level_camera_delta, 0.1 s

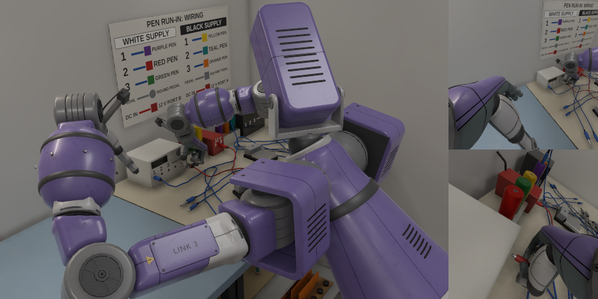R -145 631 1301, -18 98 -12, 63 21 75, 0, tips 18 39 105, 18 59 107, 6 45 64, -10 43 57. L -246 379 839, 37 87 33, 67 0 -74, 96, tips 15 12 123, 21 -106 124, 4 -106 125, -13 -107 122. Base. Camera 1456, -2 40 92, 100 5 0

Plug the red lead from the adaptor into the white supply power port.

R497499502502497503500t502518488i504481488m500500500r500500500 L500500500 B500500500
